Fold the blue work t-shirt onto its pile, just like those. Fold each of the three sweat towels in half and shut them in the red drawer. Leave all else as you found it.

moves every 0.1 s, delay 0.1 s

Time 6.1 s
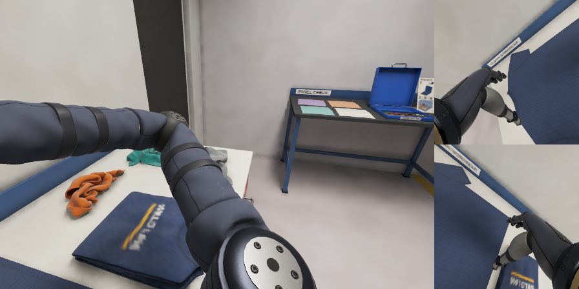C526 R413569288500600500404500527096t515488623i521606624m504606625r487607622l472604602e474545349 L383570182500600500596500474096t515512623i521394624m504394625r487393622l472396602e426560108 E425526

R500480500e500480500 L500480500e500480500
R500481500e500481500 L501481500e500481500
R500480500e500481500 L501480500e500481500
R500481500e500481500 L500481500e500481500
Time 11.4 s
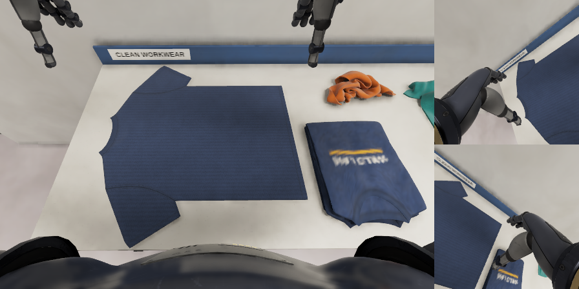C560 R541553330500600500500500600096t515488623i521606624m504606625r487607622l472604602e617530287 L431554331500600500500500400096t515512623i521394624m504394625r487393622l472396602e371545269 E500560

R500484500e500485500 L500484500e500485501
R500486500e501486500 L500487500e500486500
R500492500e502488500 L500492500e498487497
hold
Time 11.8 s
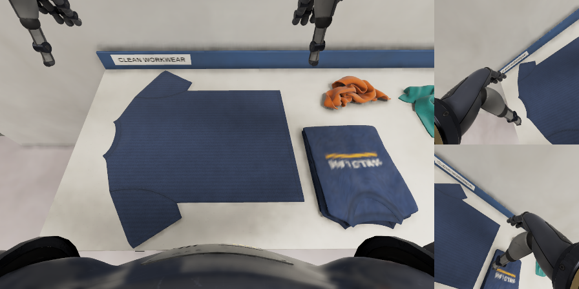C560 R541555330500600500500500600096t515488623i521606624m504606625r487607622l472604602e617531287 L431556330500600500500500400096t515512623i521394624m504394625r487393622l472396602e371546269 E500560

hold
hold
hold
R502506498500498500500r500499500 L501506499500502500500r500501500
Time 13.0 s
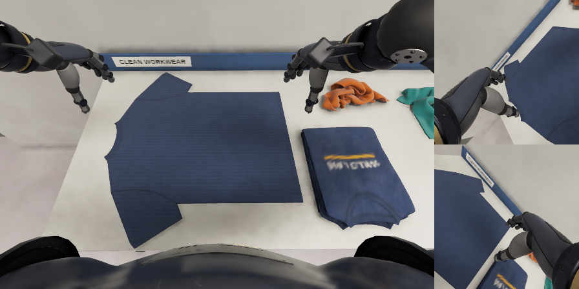C560 R548585322500600500468500595085t515500626i521598626m504601625r488600622l472600605e631549270 L435586322500600500468500405085t515500626i521402626m504399625r488400622l472400605e364552250 E500560

R509540487500486500500t500504500i500497500m500496500r500496500l500497501e514510470 L504539484500514500500t500496500i500503500m500504500r500504500l500503501
R509539487500486500500t500496498i500500499 L504539483500514500500t500504498i500499499
R508538488500486500500t500504500i500498500m500498500r500496500l500499501 L504537482500514500500t500496500i500502500m500502500r500504500l500501501
R507537488500486500500t501518500i500491501m500494500 L504536481500514499500t500482500i500510501m500506500
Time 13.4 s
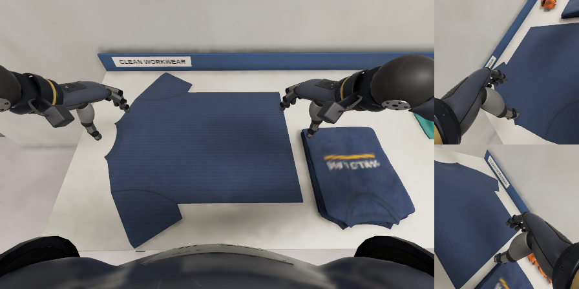C560 R552603317500600500448500586082t515500625i521596626m504597625r488596622l473594607e636553258 L437603315500600500448500414082t515500625i521404626m504403625r488404622l473406607e363552242 E500560

R507535487500486500500t500502500i500496500m500495500r500496500l500499500 L503535481500514499500t500498500i500504500m500505500r500504500l500501500
R507534487500486501500m500496500l500499500 L503534481500514500500t500502500i500499500m500501500l500501501
R507533487500487501500t500500499i500500499m500497500r500496500l500497501 L503533480501514500500t500495499i500503500m500504500r500504500l500503501
R507532487500487500500t500498499i500500499m500497500 L503532479500514500500t500503499i500498499m500501500
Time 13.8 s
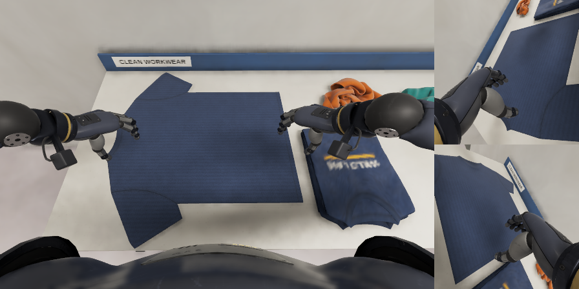C560 R554616312500600500433500574073t515504625i521591626m504592625r488592622l473593607e638555252 L438616307500600500433500426073t515495625i521408626m504407625r488408621l473407607e363551239 E500560

R507531487500486500500t500505500i500497500r500496500l500497501 L502530479500514500500t500491500i500505500m500504500r500504500l500503501
R507529487500486500500t500518498i500489500m500492499l500498501 L502529479500514500500t500504499i500499499m500503500l500502501
R505528487500486500500t499500500i500499500m500499500r500496500l500497501 L502528477500514500500t500497500i500501500m500501500r500504500l500503501
R505528486500485500500t500507499i500494500m500496500 L502527476500514500500t501485498i500507500m500505500
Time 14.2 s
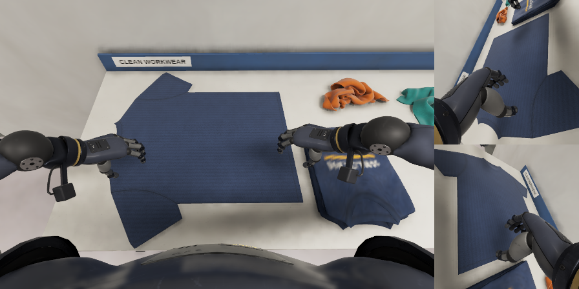C560 R557630306500600500419500559055t515516624i521584626m504586625r488588622l472591609e638556248 L439630298500600500419500442065t515491625i521411626m504411625r488412621l472409609e363552237 E500560

R505527486500485500500t500493501i500500499m500498501r500496500 L502527475500514500500t500499500i500505500m500505500r500504500l500504500
R505525486500486500500t500497500i500498500m500497500l500498500 L502526473500514500500m500505500
R505525486500486500500t500498500i500498500m500497500r500496500l500496500 L501525471500515500500t499501500i500501500m500501500r500504500l500504500
R505524486500485500500t500504499m500500499l500496500 L501524470499515500500t500501500i500503500m500503500
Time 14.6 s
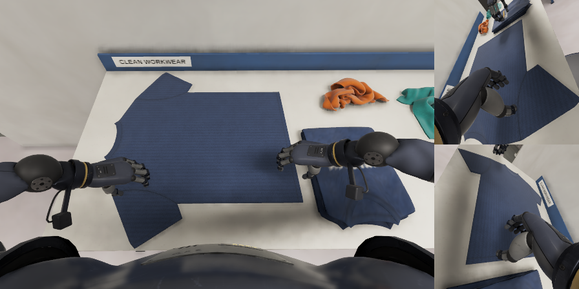C560 R559643299500600500407500537057t515511625i521583625m504584625r488584622l473586609e638559248 L440643285500600501407500464057t515488625i521416626m504416625r488416621l473415609e363553237 E500560

R504523485500485500500t501512499i500494500m500498500r500496500l500496500 L502523470499514500500t500498500i500504500m500504500r500504500l500504500
R504522485500485500500t500503500i500498500 L502521469500514500500i500500499m500501500
R504521485500485500500t501512499i500492500m500494500r500497500l500497500e498504507 L501521468500515500500t500491499i500503500m500501500r500504500l500503500
R503518486500486500500t499497500i500499500m500497500r500498500 L501519468500514500500t500498500i500503500m500503500
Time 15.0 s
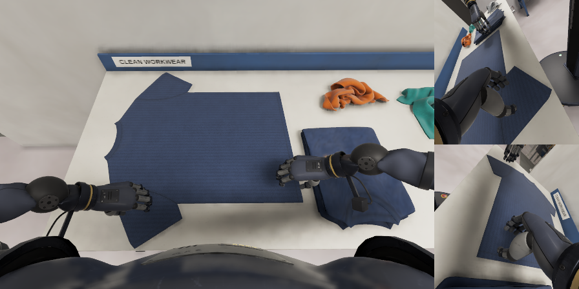C560 R561653292500600500401500515046t516519624i521578625m504581625r488580622l473582609e637561251 L441652271500600500401500485052t515485624i521418625m504418625r488420622l473419609e363556237 E500560

R503515488500488500500t500502500i500498500m500499500r500498500l500498500 L500516471500512500500t500493499i500506500l500502500
R502512490500491500500t499494501i500501500m500498500 L500511478500509500500t501483497i500511499m500507499
R501508494500494500500l500499500 L501507485500506500500t500498500i500501500m500501500
R500503497t500497500 L501504493t500506501m500501500
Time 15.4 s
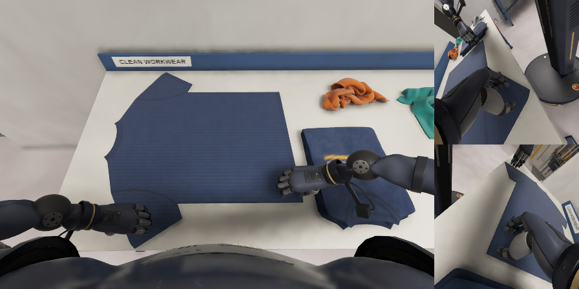C560 R562658288500600500400500501045t515518625i521576625m504578625r488578622l472580609e636563252 L441658261500600500400500499031t516472623i521428625m504424625r488422622l473421609e363558237 E500560

hold
hold
hold
R501500500 Lt500501500
R501502500 L500502500
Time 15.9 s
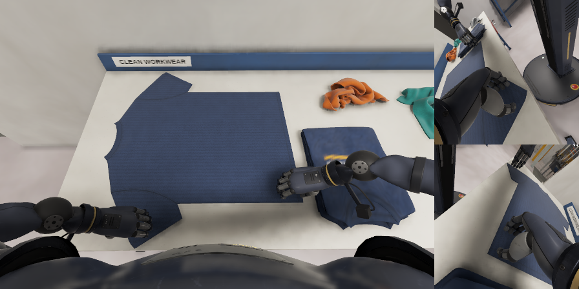C560 R562658288500600500400500501045t515517624i521576625m504577625r488578622l472580609e636563252 L441658261500600500400500500045t515483624i521423625m504423625r488422622l473421609e363558237 E500560

R500505500 L500504500
R500505500 L500505500
R500505500 L499505500
R500505500 L499505500
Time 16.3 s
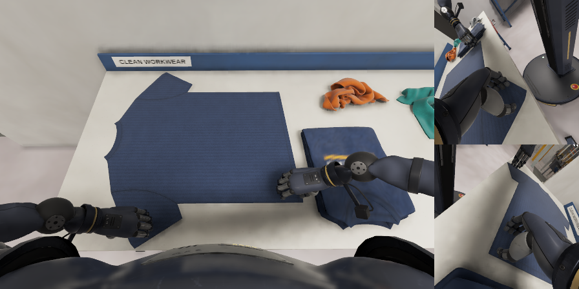C560 R562660288500600500400500501045t515517624i521576625m504577625r488578622l472580609e636564253 L441660261500600500400500500045t515483624i521423625m504423625r488422622l473421609e363559238 E500560

R500505500 L500505500
R500504500 L501505499
R500505500 L500505499
R500505500 L500505500
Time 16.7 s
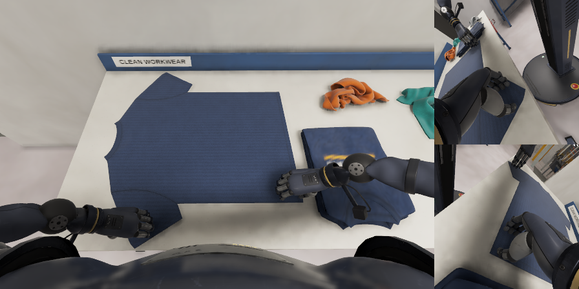C560 R562662288500600500400500501045t515517624i521576625m504577625r488578622l472580609e636565254 L441662260500600500400500500045t515483624i521423625m504423625r488422622l473421609e364561239 E500560

R500505500 L500504500
R500505500 L500504500
R500505500 L500505500
R500500500 L500499500
